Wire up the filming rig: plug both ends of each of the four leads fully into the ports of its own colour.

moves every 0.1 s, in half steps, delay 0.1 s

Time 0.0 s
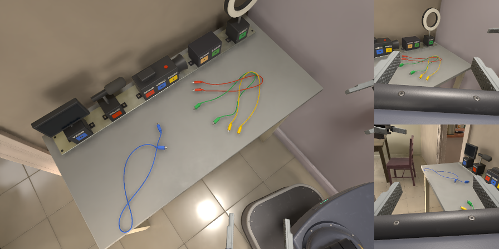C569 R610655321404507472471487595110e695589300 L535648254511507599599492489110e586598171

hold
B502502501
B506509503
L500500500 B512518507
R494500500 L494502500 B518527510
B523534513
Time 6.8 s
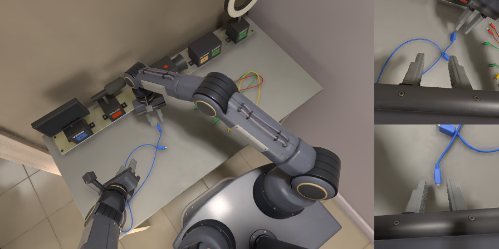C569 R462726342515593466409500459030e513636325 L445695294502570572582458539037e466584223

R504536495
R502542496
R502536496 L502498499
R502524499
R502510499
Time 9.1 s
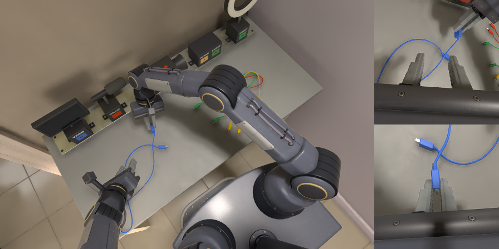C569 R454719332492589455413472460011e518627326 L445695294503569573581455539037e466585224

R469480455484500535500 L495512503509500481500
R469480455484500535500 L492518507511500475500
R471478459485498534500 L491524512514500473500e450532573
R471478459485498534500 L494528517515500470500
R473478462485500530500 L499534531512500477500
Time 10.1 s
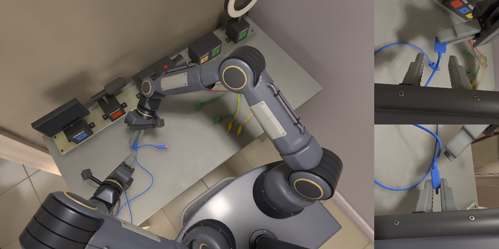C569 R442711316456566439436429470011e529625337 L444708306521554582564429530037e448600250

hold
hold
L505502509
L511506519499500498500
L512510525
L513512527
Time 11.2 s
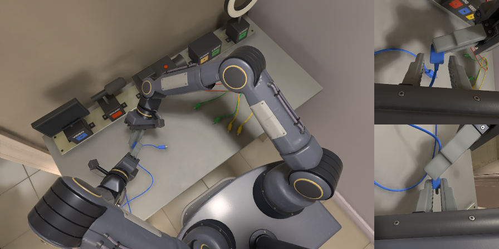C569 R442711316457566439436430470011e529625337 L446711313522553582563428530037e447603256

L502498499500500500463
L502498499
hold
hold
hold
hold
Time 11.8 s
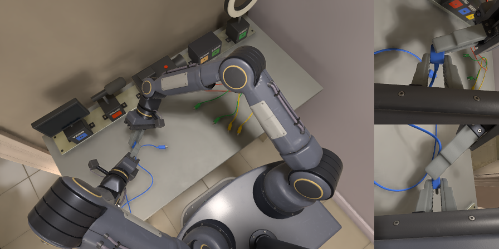C569 R442711316457566438436430470011e529625337 L446711313522553582563428530019e447603256

hold
hold
R502498499500500500519
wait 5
R506492506
R515480517
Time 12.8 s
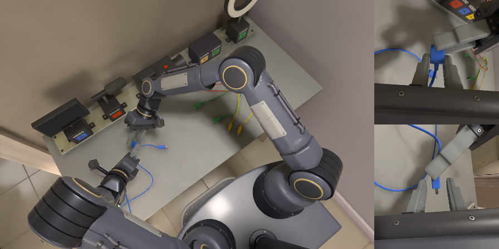C569 R443710316457566438436430470030e529625337 L446711313522553582563428530019e447603256

R526464533
R535450544
R536450546 L495500499498500504500
R527462535 L481502499495498507500
R516478519 L463506501490496515500
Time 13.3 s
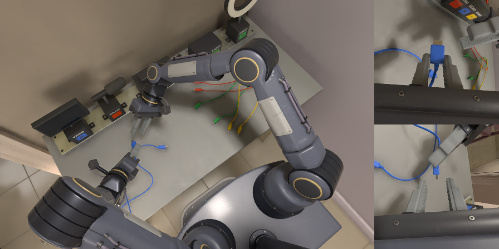C569 R449701325457566439436430470030e537619339 L445711313521555581564430531019e448603256

R507490508 L447510501487494521500
R503496501 L434512502484492528500e518494515
L427514501481492532500
L425514502483492533500
L422514502481492532500
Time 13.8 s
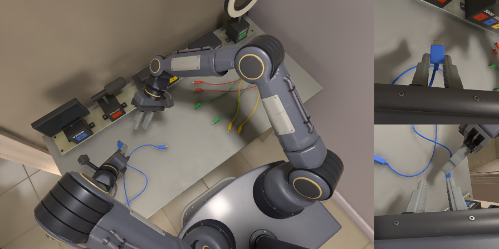C569 R450699327457566438436430470030e538618339 L429715314503568573576450543019e452601259

L421514500480492533500
L421512500481492534500
L423510499483492533500
L424510501481492532500
L425516507482492529500
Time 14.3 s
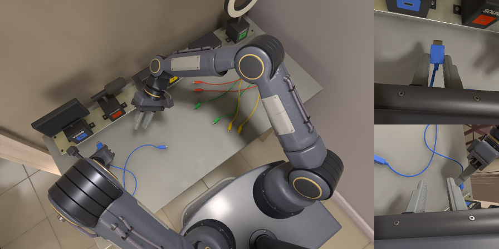C569 R450699327457566438436430470030e538618339 L407719314477576560582483554019e455604267

L431524517486494524500
L447528524493496516500
L469526523497498506500e499540538
L486516515e498526524
L497504506501500502500e499512510
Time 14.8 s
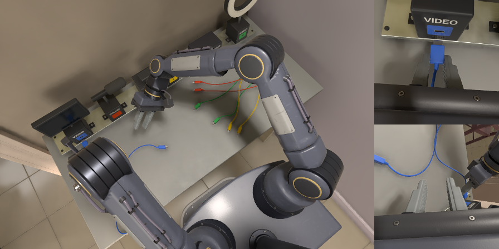C569 R450699327457566438436430470030e538618339 L393725319463577552581500558019e455614277

hold
hold
L503498501
L502498503
L498496508500502500500
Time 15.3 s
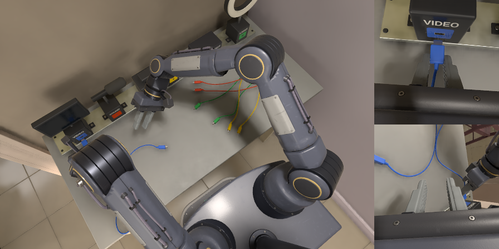C569 R450699327457566438436430470030e538618339 L393726320463577552581500558019e455614278

L496494509
L496496509
L496498509
L495500507
L494496510
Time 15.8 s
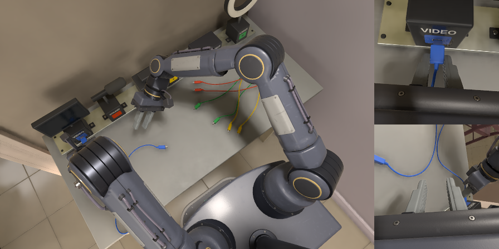C569 R450699327457566438436430470030e538618339 L391726322463577552582500557019e454615277

L493496511
L494496513
hold
hold
L490498518
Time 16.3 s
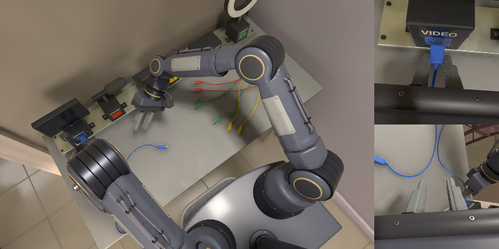C569 R450699327457566438436430470030e538618339 L391726323464577552582500558019e453615276

L485498522
L485498522
R500500500 L483498526
L483500526
L486498524
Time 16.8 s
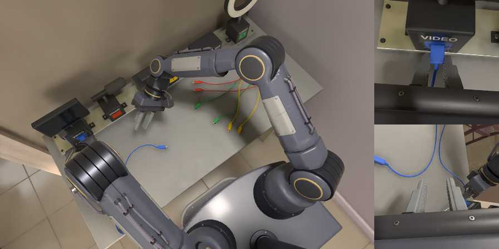C569 R451698327457566438436430470030e538619339 L390726324464578551582500557019e451615275

hold
hold
hold
L494498510
L503498498
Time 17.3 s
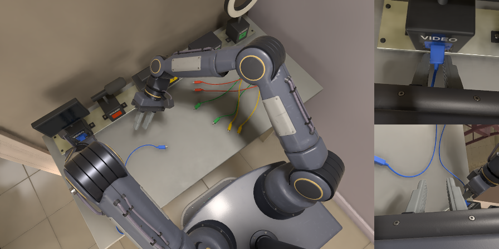C569 R451699327457566438436430470030e538619339 L390726324464578551582500557019e451615275

L505498497
hold
hold
hold
L504496500500500500519
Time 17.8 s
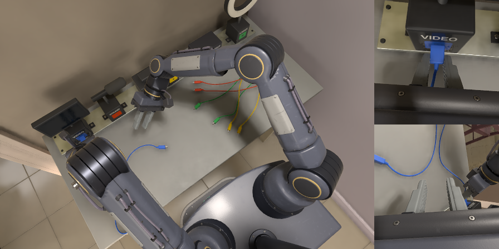C569 R450699327457566438436430470030e538618339 L390726324463577552582500557019e453615277

hold
hold
hold
hold
hold
R503500498497506499500
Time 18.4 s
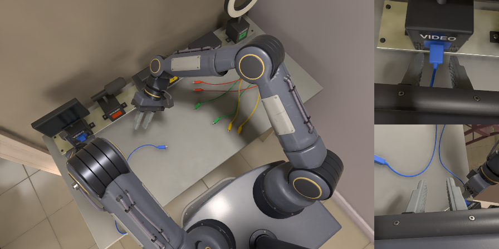C569 R450699327457566438436430470030e538618339 L391725324463577552582500557038e453615276

R505502497494512497500
R507504496490520494500
R507508496489526493500
R508508493487532489500
R507508496487534489500
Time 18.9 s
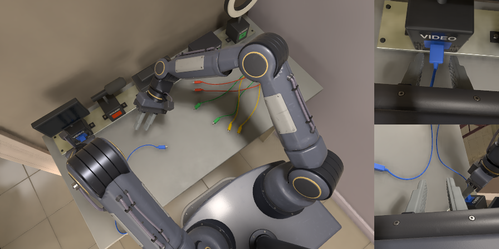C569 R451700326449563442427432490030e541616339 L391725324463577552582500557038e453615276

R507508496485534490500
R509510495484534489500 L502496496
R509510495486534488500 L508482490
R509510495487532489500 L516464484500502500500
R509508495485532490500 L535450484501508495500
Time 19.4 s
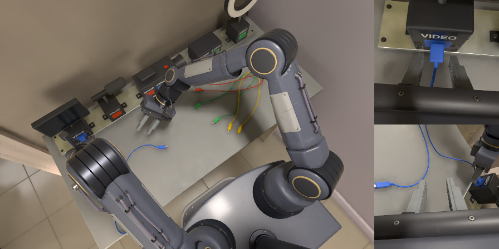C569 R453703326439562450423440519030e545613339 L391723323463577552582500557038e454611274

R509510495485534490500 L555446491502516487500e499448438
R510510497487534489500 L568458502502524480500e498462450
R510510497487534489500 L575474509502528476500
R510510497484534489500 L575484514502530476500
R510510497484534489500 L577484513502532476500
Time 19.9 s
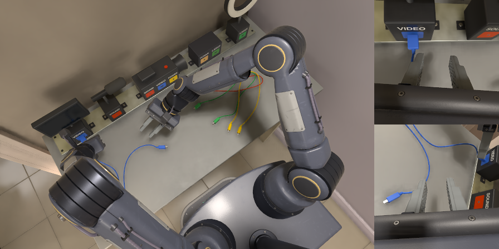C569 R455706325432562462428452550030e548611339 L407713322485580559590486541038e455602263

R510510497487532489500 L577482513501532474500
R510510497487532489500 L576480511501530474500
R510510497485534490500 L577480513503530473500
R511512496485534490500 L577480513504530475500
R511512496487530489500 L572482511503528477500
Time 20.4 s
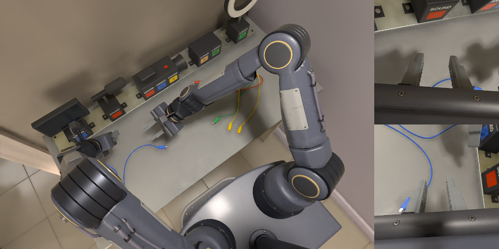C569 R457709324428565475444467576030e552613342 L427708326521578559592464515038e456602263

R509510495488528491500 L563482509501526478500
R509510492488528491500 L562480508501526478500
R512512497487530489500 L571478510503528477500
R511510498485534490500 L575478509504530475500e498516520
R510508497486534492500 L574478508504530475500
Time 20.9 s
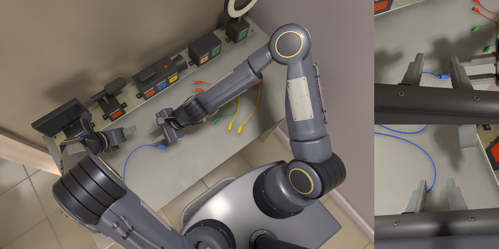C569 R459712323430570486465482592030e562629356 L445703329550569551583446492038e455604266

R511510496487534489500 L571478507502530476500
R513512495487532489500 L564478506503526477500
R517520490487530489500 L551482505502522480500
R528534484488528491500 L539488503501516486500
R532538479493520495500 L522492501500508493500
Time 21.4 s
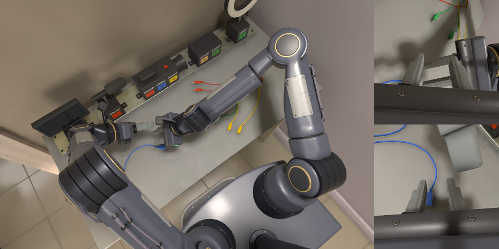C569 R463717322434575498493497600030e562638359 L461698331574556538566431472038e454608270

R528534481496510498500 L512496500501504497500
R518522487e506530510
hold
hold
hold
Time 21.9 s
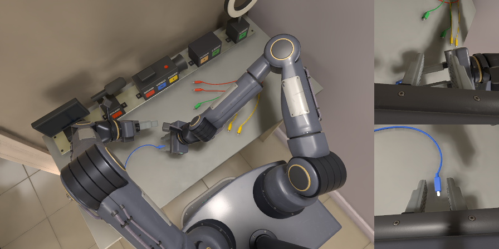C569 R468723319436577500500500600030e562645361 L463698331576554536564429470038e454608271

hold
hold
R501500497
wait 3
R500512500
R500526500
R499536498
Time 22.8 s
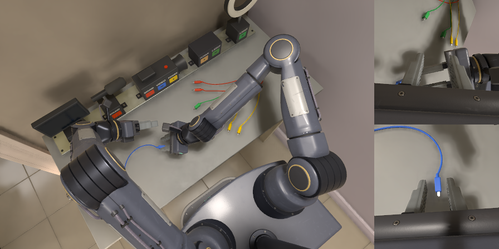C569 R468725319436577500500500600030e562648362 L463698331576554536564429470038e454608271

R499538498
R501534497
R502526499
hold
R502502499
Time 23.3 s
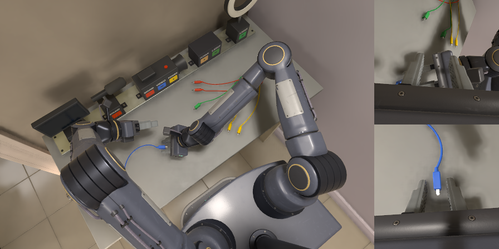C569 R467734319436577500500500600030e560655362 L463698331576554536564429470038e454608271

hold
R502498499500500500470
hold
hold
hold
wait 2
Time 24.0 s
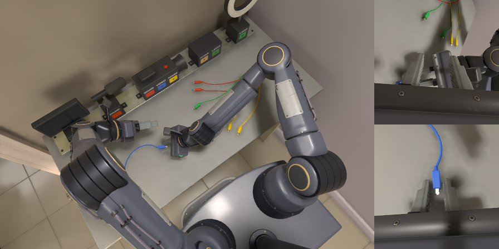C569 R467734319436577500500500600011e561655362 L463698331576554536564429470038e454608271

hold
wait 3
R502480499
R502460499500498500500
R503440505504492502500
R506432510509484507500e527436491
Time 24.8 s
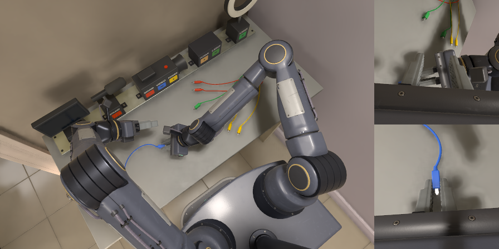C569 R467728319436576499499500600011e562647362 L463698331576554536564429470038e454608271

R512450516515478510500e536452495
R513474522519474512500
R514486524519470512500
R513488522519470512500
R516488523519470512500
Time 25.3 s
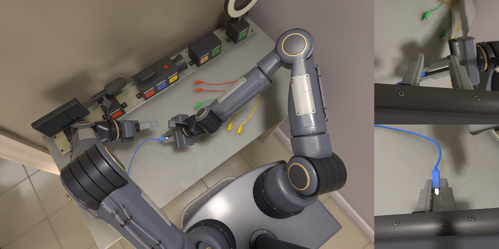C569 R470719325429571495477484596011e572637361 L463698331576554536564429470038e454608271

R516488523519470512500
R514488524519470512500
R513488522519470512500
R513488522520472514500
R516488523520470514500
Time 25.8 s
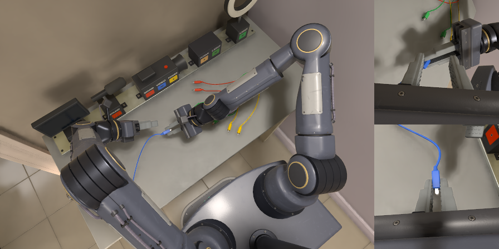C569 R474716331424564486455464582011e580632359 L463698331576554536564429470038e454608271

R516488523519470512500
R515488521519470512500
R515490521519472512500
R516490523519470512500 L503500498
R516488523519470512500 L515508505
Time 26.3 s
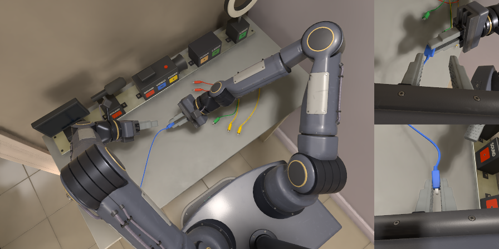C569 R478713338422558474440444556011e585630358 L463698331576554536564429470038e454608271

R517488520519472512500 L530520512
R516490519519474512500 L546532519
R515490517516476511500 L554536524
R510492513511480507500 L547532521
R507496508507488505500 L531522514
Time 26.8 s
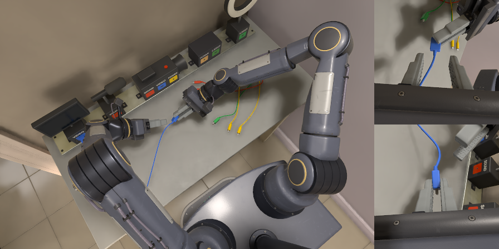C569 R482711343423554466436431534011e588630358 L473705336576554535564429470038e457612276

R503498501504494502500 L516510504
R502498499
hold
L499498498
hold
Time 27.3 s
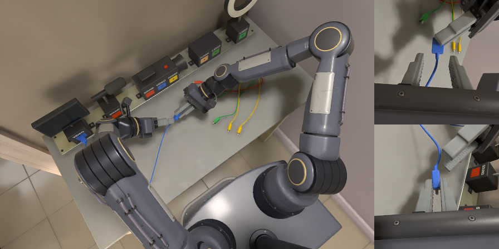C569 R482710344424554464435430530011e589631358 L476707337576554536564429470038e457612277

hold
hold
R498498497 L498500497
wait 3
L515506505
L529514511499498498500
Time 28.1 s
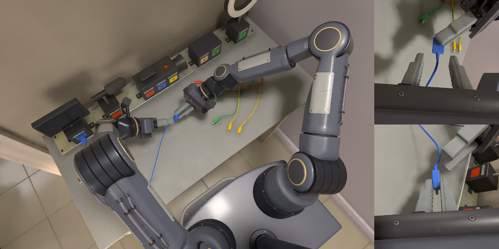C569 R482710344424554464435430530011e588631358 L476707337576554536564429470038e457613278

L535518512
L528516509e511512519
R501498497 L516508504502500499500e508510514
hold
hold
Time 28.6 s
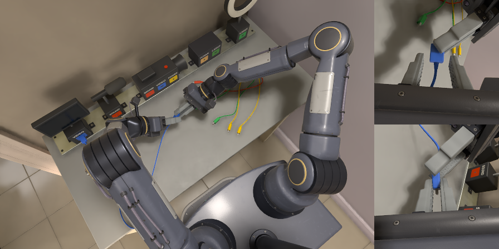C569 R482710344424554464435430530011e588631358 L482711340577553536563428471038e459615281

L501498497500500500462
hold
hold
hold
hold
hold
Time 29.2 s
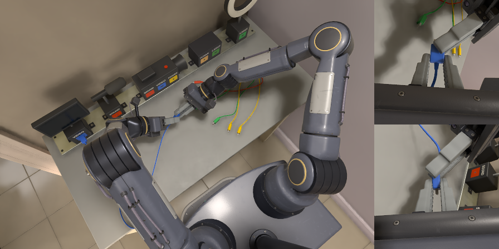C569 R482710344424554464435430530011e588631358 L482711340577553536563428471019e459615281

hold
hold
R501498497502500499519
hold
hold
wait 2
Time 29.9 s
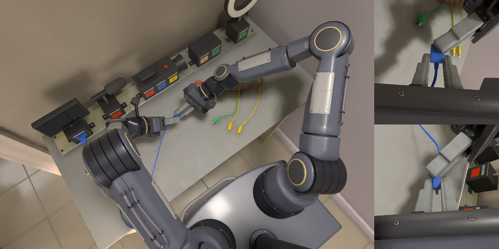C569 R482710344424555464435430529030e588630358 L482711340577553536563428471019e459615281

hold
R505494501
R517486506
R534476515
R550468522
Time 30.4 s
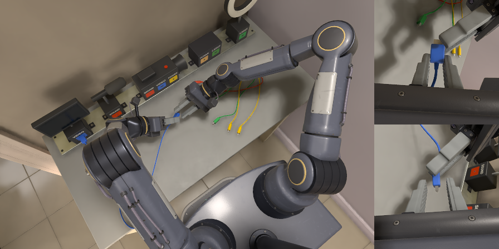C569 R487707346424555464435430529030e592627356 L482711340577553536563428471019e459615281

R562466531 L501500502499498503500
R573470541 L500502507500492507500
R572478544 L497504515500486512500
R565484540 L495506524498480517500
R550490531 L494510529497474523500
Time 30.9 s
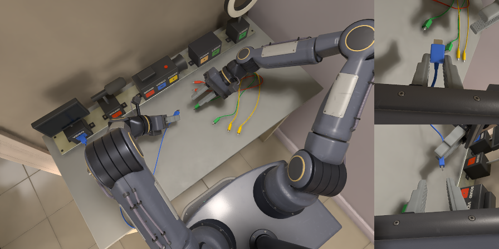C569 R504701356424555464435430529030e604621349 L482712344568559542571434478019e462612280

R535492521 L494510529498470524500
R520494511 L492508530499470526500
L492508530498472524500
L492510530498470524500
L492508530498470524500
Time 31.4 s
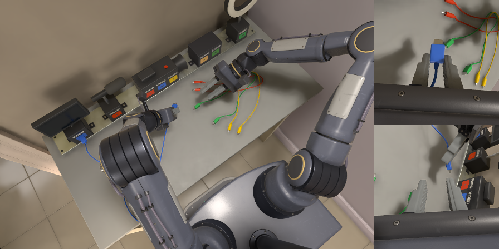C569 R509700359424555464435430529030e606620348 L480715352540573556587451501019e471606280

L492506530497470527500
L492506530497470527500e549496513
L491508528498470524500e554500517
R501500497 L490508527498470524500
L492506526498470524500
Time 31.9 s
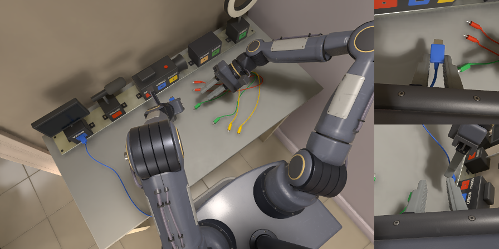C569 R509700359424555464435430529030e606620348 L478718362502580560592475530019e485606283

R501498497 L492506526497470527500
L492504526499470526500
L492502526498472524500
L487508529498474524500
L479520535499476519500
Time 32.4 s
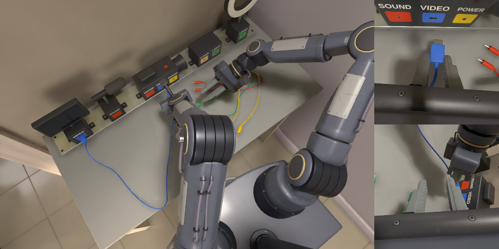C569 R509700359424555464435430529030e606620348 L475720368472579555586495551019e508612289

L477528536501484513500
L479526528500492507500
L485516518
hold
hold
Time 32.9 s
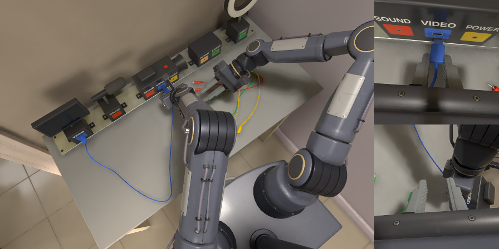C569 R509700359424555464435430529030e606620348 L471725375462577552581501558019e508621295

hold
hold
L496500500502500499500
L490498503
L490498506
L492498507
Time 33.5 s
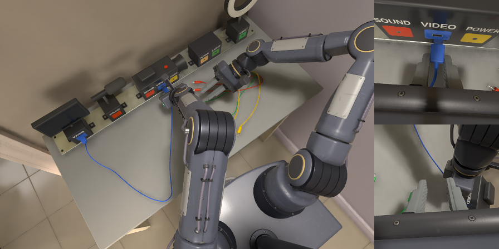C569 R509700359424555464435430529030e606620348 L470725376463577552581500558019e506621295

L494498506
L494498506
L491496508
L490496511
L492496510
